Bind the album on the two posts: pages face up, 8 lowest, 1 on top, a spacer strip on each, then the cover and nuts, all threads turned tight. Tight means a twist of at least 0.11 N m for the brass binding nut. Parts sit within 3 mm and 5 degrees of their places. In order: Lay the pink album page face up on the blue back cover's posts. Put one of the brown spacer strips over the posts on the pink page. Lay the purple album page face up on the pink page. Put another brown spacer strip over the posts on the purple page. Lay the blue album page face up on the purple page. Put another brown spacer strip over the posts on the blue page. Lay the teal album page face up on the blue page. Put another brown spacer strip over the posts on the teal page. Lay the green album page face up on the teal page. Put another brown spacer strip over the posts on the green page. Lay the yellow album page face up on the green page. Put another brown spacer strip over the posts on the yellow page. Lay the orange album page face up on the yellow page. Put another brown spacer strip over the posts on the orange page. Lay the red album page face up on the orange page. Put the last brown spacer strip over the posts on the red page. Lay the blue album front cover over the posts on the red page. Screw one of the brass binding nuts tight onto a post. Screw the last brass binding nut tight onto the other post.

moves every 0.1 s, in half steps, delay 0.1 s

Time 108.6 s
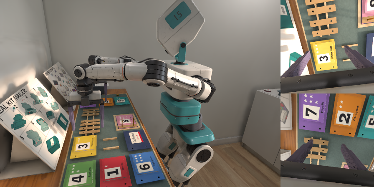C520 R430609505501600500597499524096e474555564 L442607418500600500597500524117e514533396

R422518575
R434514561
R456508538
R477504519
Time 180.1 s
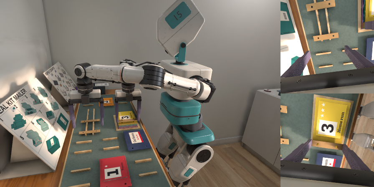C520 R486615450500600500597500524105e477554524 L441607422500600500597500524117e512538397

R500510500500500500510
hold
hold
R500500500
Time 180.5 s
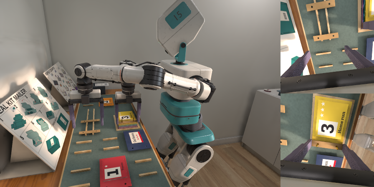C520 R486617450500600500597500524105e477555524 L441607422500600500597500524117e512538397

hold
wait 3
R500490500
R500478500
R497462504
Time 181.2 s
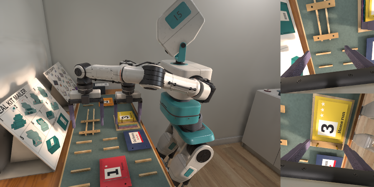C520 R486616450500600500597500524115e477555525 L441607422500600500597500524117e512538397

R494454511500500500481
R481466531
R465484557
R450494585
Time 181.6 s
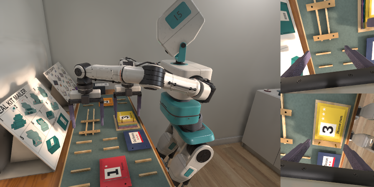C520 R484608453500600500597500524102e477551528 L441607422500600500597500524117e512538397

R441498604
R438500612
R436502614
R434502613
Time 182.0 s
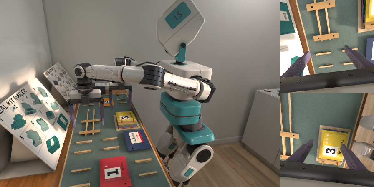C520 R472607475500600499597501524096e473552550 L441607422500600500597500524117e512538397

R434502613
R436508614
R436514614
R436518614
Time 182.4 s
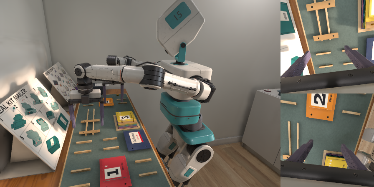C520 R460607497500600499597500524096e476555572 L441607422500600500597500524117e512538397

R436522612
R442522600
R453518584502500500500
R469512554
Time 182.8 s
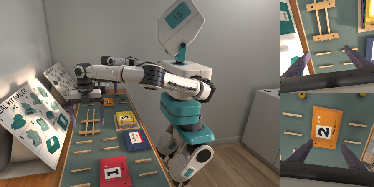C520 R444612524500600499597500524096e482559588 L441607422500600500597500524117e512538397

R484506526
R493502509
hold
hold
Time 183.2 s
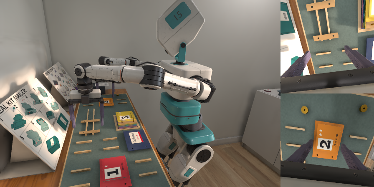C520 R440614532500600500597500525096e484560592 L441607422500600500597500524117e512538397

hold
R500504498
R500512500
R500522502
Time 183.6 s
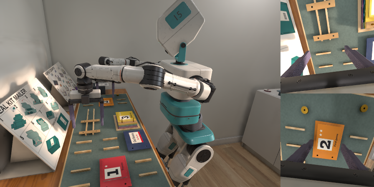C520 R440614532500600500597500524096e484560592 L441607422500600500597500524117e512538397

R499526504
R500526502e504500503
R500522500e500502502
R500514500
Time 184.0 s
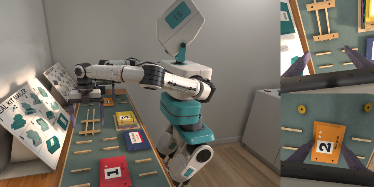C520 R439620533500600500597500524096e484561592 L441607422500600500597500524117e512537397

R500510500
hold
hold
R500500500500500500484
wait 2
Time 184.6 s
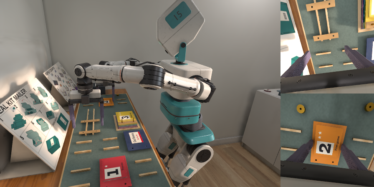C520 R439622533500600500597500524095e484562593 L441607422500600500597500524117e512537397

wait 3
R500500500500500500494
hold
hold
R501490496 L499500504
R505478491 L498500510
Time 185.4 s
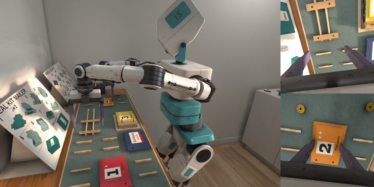C520 R439622533500600500597500524084e484562593 L441607422500600500597500524117e512537397

R519456470 L495500519
R536438449 L491502529
R552442425 L491518535
R563458408 L493532535
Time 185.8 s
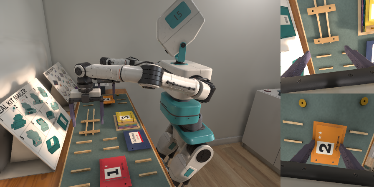C520 R444613526500600500597500524084e483558589 L440607426500600500597500524117e510538400

R566478401 L494536523
R568492399e474486431 L496528512
R570498397e477486426 L497516506
R568500399 L500504502
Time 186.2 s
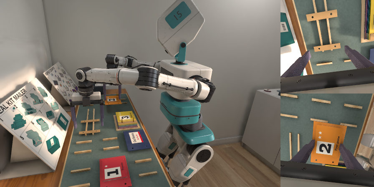C520 R458607505500600501597500524084e477555576 L439614432500600500597500524117e508541403

R568502399
R566502401
R560502412
R550502427
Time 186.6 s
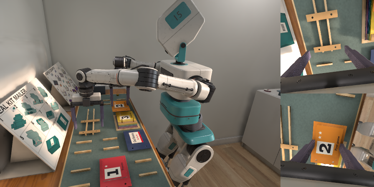C520 R471607485500600501597500524084e473553556 L439615432500600500597500524117e508541403

R532502450
R516500474
hold
hold
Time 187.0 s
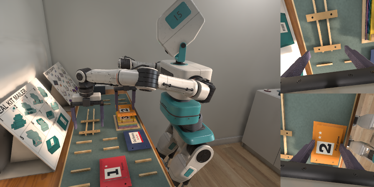C520 R481608471500600500597500524084e473552545 L439614432500600500597500524117e508541403

R500500500
hold
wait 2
R501502494 L500506500
R502502486 L500514500
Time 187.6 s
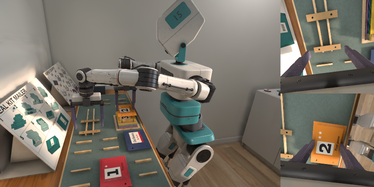C520 R481607471500600500597500524084e473552545 L439614432500600500597500524117e508541403

R505504483 L500524500
R505506483 L498528500
R502506488 L498526500
R501506492 L500520500
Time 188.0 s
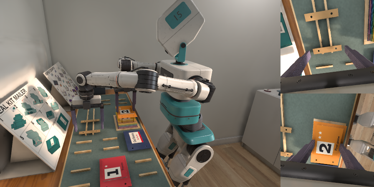C520 R482608467500600500597500524084e473552541 L439619432500600500597500524117e507543402

R501508496 L500514500
R500508498 L500510500500500500483
R500512500
R500516500
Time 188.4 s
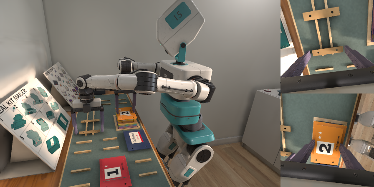C520 R482610466500600500597500525084e473553540 L438622432500600500597500524117e507545402

R500520500
R500520500
R500516500 L500500500500500500494
R500514500502500500510
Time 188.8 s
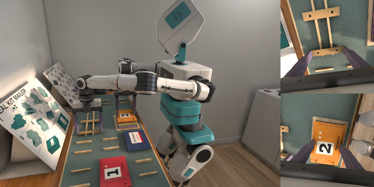C520 R482613466500600500597500524084e473555541 L439623432500600500597500524105e507545402

hold
hold
hold
hold
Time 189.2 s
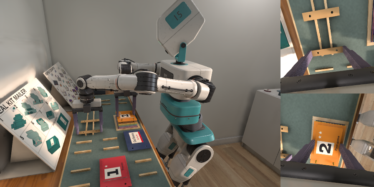C520 R482614466500600499597500525084e473555541 L439623432500600500597500524104e507545402

hold
hold
hold
R500490502
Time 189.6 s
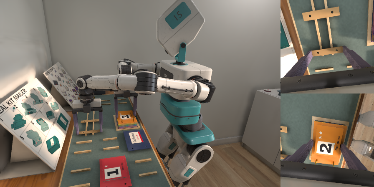C520 R482615466500600500597500525094e473556540 L439623432500600500597500524104e507545402

R497480506500498500500 L500498500
R485466518500494500500 L502490502
R471458534500486500460 L507476507
R450470559500476500460 L525454522
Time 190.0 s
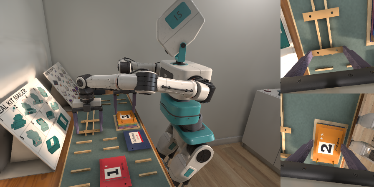C520 R480610469500600500596500528094e473554542 L439621432500600500597500524104e507545402

R436488577500470500460 L544438541
R428498588500466500460 L564440558e524444491
R425500592500464500477 L578454571
R423500591502464500500 L584476576
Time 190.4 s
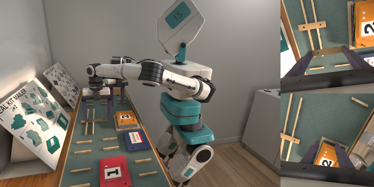C520 R465607486500600499587500550054e473554558 L450609443499600500597501524104e511535400

R421500591502464500500 L585492578
R421500591502464500500 L585502578
R423502591500464502500 L583504578
R423506591500464502500 L576504570
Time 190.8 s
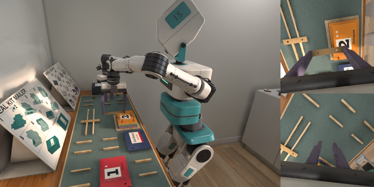C520 R448607507500600500570500571037e476556573 L469607460499600500597501524104e514528401

R423512591502464500500 L564504558
R424518589502462500500 L541504539
R424522589502462502500 L519502519
R424522589502464502500 L507500507
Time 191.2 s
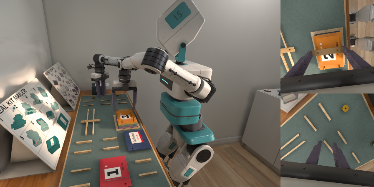C520 R433609525501600500551500586037e479558582 L480608470499600500597501524104e514524405

R426522590500464502500
R431520580500468502500
R443516566502472502500
R463510541502480502500
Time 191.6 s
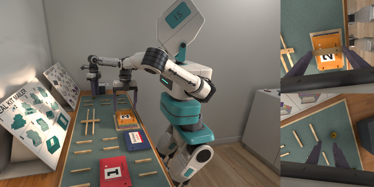C520 R416615546500600499524501597037e480559584 L481608471500600500597500524104e514524405

R481504519502490502500
R491502507
hold
hold
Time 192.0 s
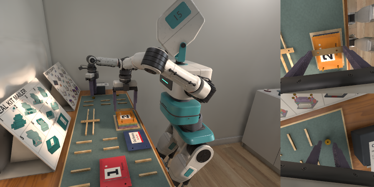C520 R412616550500600500517500598037e479559583 L481608471500600500597500524104e514524405

hold
hold
R500506500 L503500492
R500512502 L505502483
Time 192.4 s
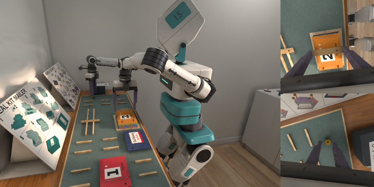C520 R412616550499600500517500598037e479559583 L481608471500600500597500524104e514524405

R498520502 L510502459
R495526503 L516502436
R498526502 L519502426
R500522500500500498500 L519504430
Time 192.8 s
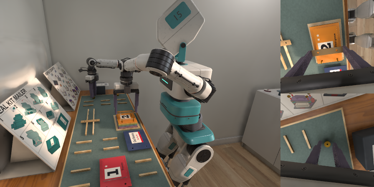C520 R411621551500600500517500598037e479561583 L484608460500600501597500524104e518524397

R500514500 L514504451
R500508500500500500478 L508504473
R500504502 L504506488
R500502502 L501508494
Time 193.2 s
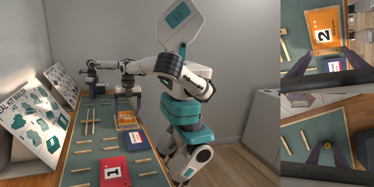C520 R411623551500600500517500598037e479562583 L486609451500600500597500524104e524526388

L501508496
L500508498
L500512500
L500514500
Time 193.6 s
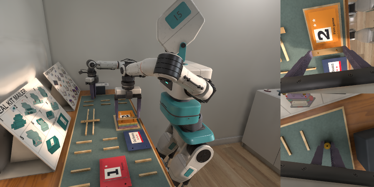C520 R411624551500600500517500598021e479562583 L486611450500600500597500524104e524526387

R500500500500500500492 L500516500
L500518502
L500514502
L500508500500500500510
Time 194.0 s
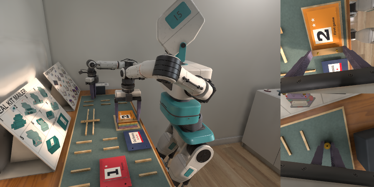C520 R411624551500600500517500598021e479562583 L486614450500600500597500524104e523528387

hold
hold
hold
hold
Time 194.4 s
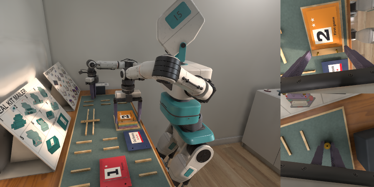C520 R411624551500600500517500598020e479562583 L486615450500600500597500524114e523528387

hold
L500490500
L500480498
L499466492
L497458481500500500481
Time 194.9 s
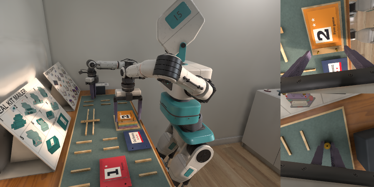C520 R411624551500600500517500598020e479562583 L487613450500600500597500524114e524527387

L495470451e533494471
L492488420e546506452
L492498394e554520441
L490500381e560526440
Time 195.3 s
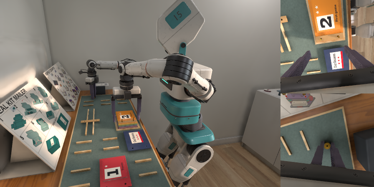C520 R411624551500600500517500598020e479562583 L485607437500600501597500524106e531527381

L489500375e559528448
L489500375e555528456
L489504377e550528463
L489510375498498500500e543528470
